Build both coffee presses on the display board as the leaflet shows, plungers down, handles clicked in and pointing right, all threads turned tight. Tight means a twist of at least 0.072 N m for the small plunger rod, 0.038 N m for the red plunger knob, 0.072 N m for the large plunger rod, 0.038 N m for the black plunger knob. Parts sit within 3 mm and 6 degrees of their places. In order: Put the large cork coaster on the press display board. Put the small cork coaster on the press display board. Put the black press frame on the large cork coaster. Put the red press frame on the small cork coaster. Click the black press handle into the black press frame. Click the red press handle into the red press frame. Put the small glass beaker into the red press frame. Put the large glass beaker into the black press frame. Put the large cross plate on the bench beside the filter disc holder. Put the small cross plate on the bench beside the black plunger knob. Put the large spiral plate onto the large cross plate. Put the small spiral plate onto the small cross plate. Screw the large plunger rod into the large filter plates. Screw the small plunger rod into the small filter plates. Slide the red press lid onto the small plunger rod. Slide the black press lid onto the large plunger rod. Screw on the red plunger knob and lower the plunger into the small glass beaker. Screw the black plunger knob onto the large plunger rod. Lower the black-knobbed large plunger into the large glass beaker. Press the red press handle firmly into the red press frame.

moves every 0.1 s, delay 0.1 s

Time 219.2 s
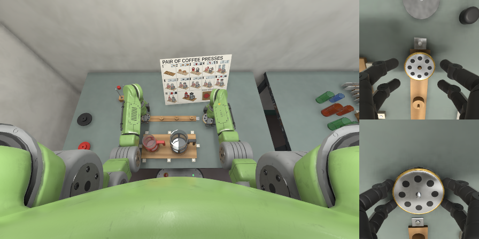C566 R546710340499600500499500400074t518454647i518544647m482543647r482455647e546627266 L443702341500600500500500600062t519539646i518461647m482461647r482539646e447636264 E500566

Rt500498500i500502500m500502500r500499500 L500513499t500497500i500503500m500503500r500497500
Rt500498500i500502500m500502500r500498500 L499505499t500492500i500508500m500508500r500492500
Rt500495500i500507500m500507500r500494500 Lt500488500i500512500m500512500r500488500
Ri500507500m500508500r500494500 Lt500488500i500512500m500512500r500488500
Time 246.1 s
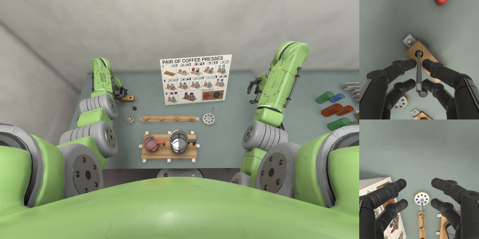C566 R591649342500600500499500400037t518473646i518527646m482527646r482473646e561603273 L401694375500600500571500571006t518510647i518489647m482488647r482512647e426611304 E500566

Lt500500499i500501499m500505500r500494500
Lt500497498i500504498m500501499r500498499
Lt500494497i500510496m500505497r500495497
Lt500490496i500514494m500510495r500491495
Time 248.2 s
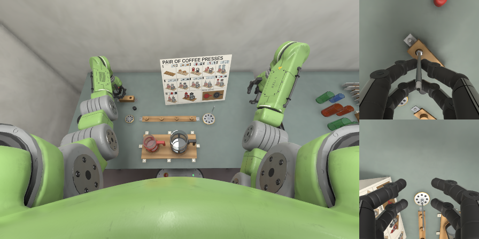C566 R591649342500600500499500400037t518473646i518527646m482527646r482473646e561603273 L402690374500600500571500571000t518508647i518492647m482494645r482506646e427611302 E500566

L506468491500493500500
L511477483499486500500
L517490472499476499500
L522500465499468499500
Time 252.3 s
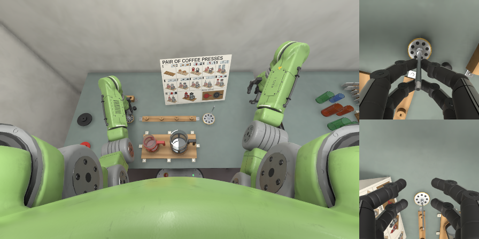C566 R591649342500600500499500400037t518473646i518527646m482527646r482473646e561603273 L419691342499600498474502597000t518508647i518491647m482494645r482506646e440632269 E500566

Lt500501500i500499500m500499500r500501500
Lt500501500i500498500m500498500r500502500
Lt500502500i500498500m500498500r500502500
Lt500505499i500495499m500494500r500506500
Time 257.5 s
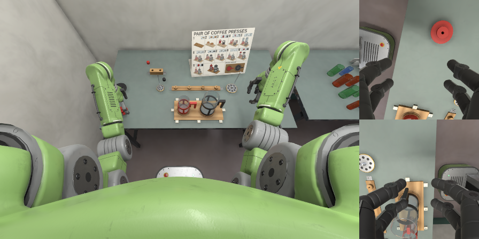C566 R591648343500600500499500400037t518473646i518527646m482527646r482473646e563603277 L420670343500600500474500597084t518550647i518450647m482450647r482550647e442627274 E500566

B482514500
B491507500
hold
hold
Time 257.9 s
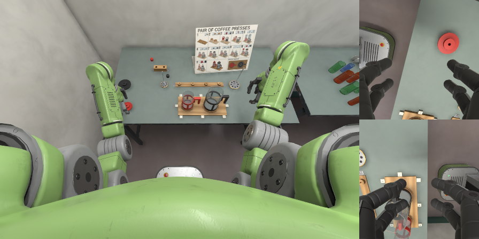C566 R592648343500600501499501400037t518474646i518527646m482527646r482473646e562603275 L420670343500600500474500597084t518550647i518450647m482450647r482550647e441627272 E500566

hold
hold
hold
hold
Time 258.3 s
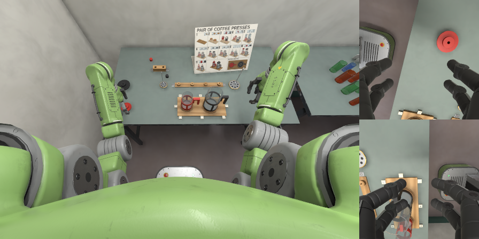C567 R591649342499600500499500400037t518473646i518527646m482527646r482473646e560603272 L419670342500600500474500597084t518550647i518450647m482450647r482550647e439626269 E500566

hold
hold
hold
hold
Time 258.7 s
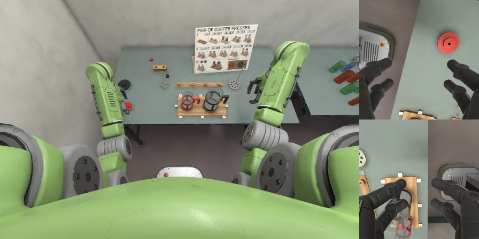C566 R591648342500600500499500400037t518474646i518527646m482527646r482473646e561603274 L419670343500600500474500597084t518550647i518450647m482450647r482550647e440627271 E500566

L498504502502490502500
L496508505505478504500
L495513508508468505500
L494515510511463505500
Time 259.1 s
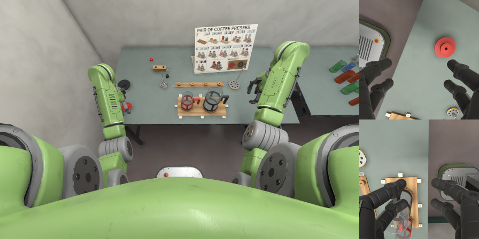C566 R591649342500600500499500400037t518474646i518527646m482527646r482473646e561603273 L418672344496600504456495590084t518550647i518450647m482450647r482550647e440629269 E500566

L493516511512461505500
L493516511513460504500
L494517511515460502500
L494517511516460501500
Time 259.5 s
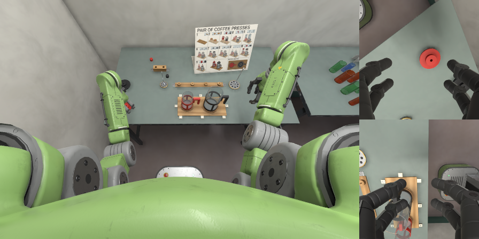C566 R591649342500600500499500400037t518474646i518527646m482527646r482473646e561603273 L415679349485598515417479551084t518550647i518450647m482450647r482550647e442634267 E500566

L493516511518461500500
L493516511519461499500
L493517511520462497500
L493517511520463496500
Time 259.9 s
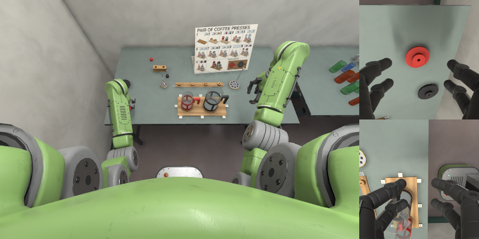C566 R591649342500600500499500400037t518474646i518527646m482527646r482473646e561603273 L412686355473592527404474493084t518550647i518450647m482450647r482550647e443638263 E500566

L493517511521463495500
L494517511522465495500
L495515509520471495500
L496511506516478496500
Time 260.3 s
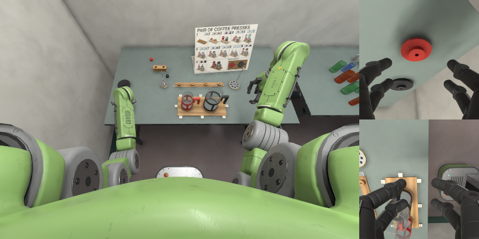C566 R591649342500600500499500400037t518474646i518527646m482527646r482473646e561603273 L409693360463585537419490442084t518550647i518450647m482450647r482550647e445640261 E500566

L497505503510487497500
hold
hold
L500500498
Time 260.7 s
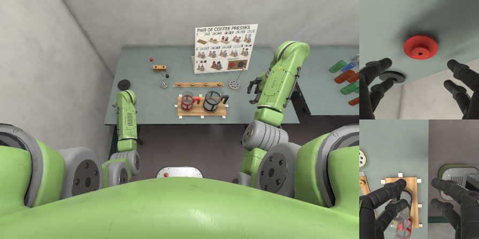C566 R591649342500600500499500400037t518474646i518527646m482527646r482473646e561603273 L408695362460582541429500430084t518550647i518450647m482450647r482550647e445641260 E500566

L499501499
L496509502
L493518505
L492523506500500501500
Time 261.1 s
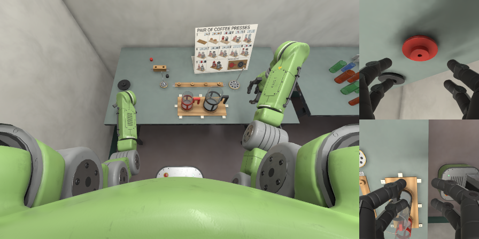C566 R591649342500600500499500400037t518474646i518527646m482527646r482473646e560603273 L407698363460582541429500430084t518550647i518450647m482450647r482550647e445641260 E500566

L492523506
L494518504
L497512501
L499505499
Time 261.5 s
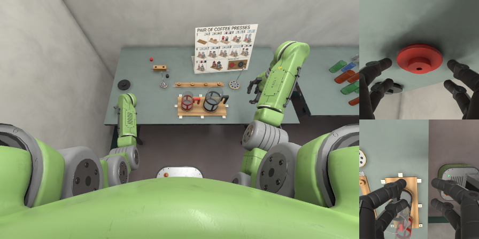C566 R591649342500600500499500400037t518474646i518527646m482527646r482473646e561603273 L405707365459582541429499430084t518550647i518450647m482450647r482550647e444640264 E500566

hold
Li500499500
Lt500496500i500502500m500502500r500498500
Lt500491500i500508500m500508500r500492500
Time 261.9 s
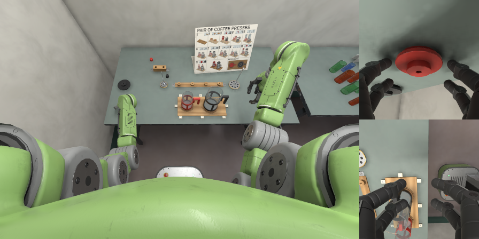C566 R591649342500600500499500400037t518474646i518527646m482527646r482473646e561603273 L404707365459582541429500430084t518550647i518450647m482450647r482550647e443640265 E500566

Lt500489500i500511500m500511500r500489500
Lt500491500i500512500m500512500r500488500
Li500505500m500505500r500495500
Lt500502500i500499500m500505500r500495500
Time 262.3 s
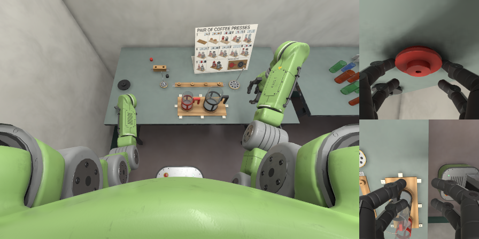C566 R591649342500600500499500400037t518474646i518527646m482527646r482473646e561603273 L405707365459582541429500430066t518540647i518458647m482461647r482539647e443640265 E500566

Lt500497499i500506499m500505499r500495499
Lt500491498i500513498m500511498r500489498
Lt500487498i500519497m500515497r500485497
hold
Lt500485498i500522497m500511498r500489498
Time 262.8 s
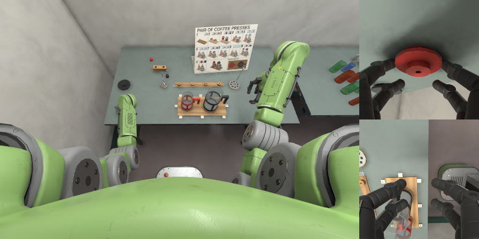C566 R591649342500600500499500400037t518474646i518527646m482527646r482473646e561603273 L405707365459582541429500430064t518539646i518459646m482472645r482528645e444640265 E500566

Lt500487499i500519498m500503500r500496500
Lt500490499i500515499m500497501r500503501
Lt500493499i500511499m500492502r500508502
L499494499t500494500i500509500m500491502r500509502
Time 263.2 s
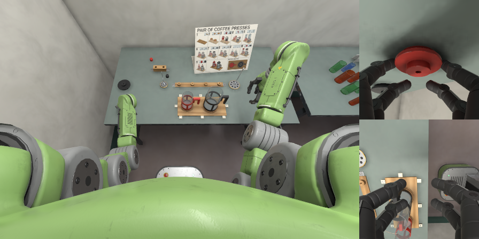C566 R591649342500600500499500400037t518474646i518527646m482527646r482473646e561603273 L405707365459582541429500430064t518538647i518459646m482479644r482520644e443640265 E500566

L499487499t500495499i500508499m500493501r500507501
L500481500t500495500i500508500m500495501r500505501
L500479499t500493499i500511499m500499500r500501500
L500485499t500490499i500516498m500506499r500494499
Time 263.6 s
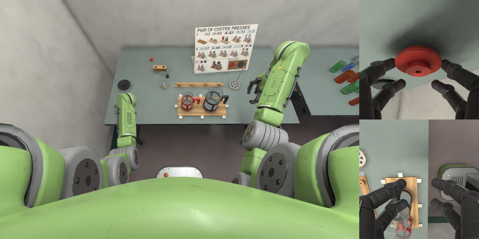C566 R591649342500600500499500400037t518474646i518527646m482527646r482473646e561603273 L404703365459582541429500430065t518539647i518458647m482470646r482529646e444640264 E500566

Lt500485498i500521497m500512497r500488497
hold
Lt500488498i500517498m500503499r500497499
Lt500492499i500513499m500494502r500506502
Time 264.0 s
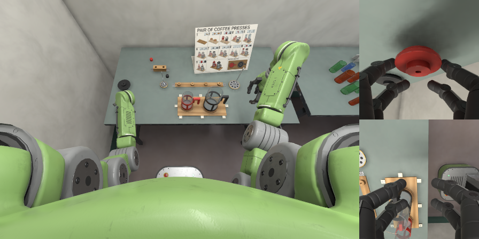C566 R591649342500600500499500400037t518474646i518527646m482527646r482473646e561603273 L404700365459582541429500430063t518538647i518459647m482479644r482520644e444640264 E500566

Lt500494499i500510499m500491502r500509502 B507503500
Lt500495499i500509499m500492502r500508502 B519509499
Li500508500m500494501r500506501 B532515499
B541519499
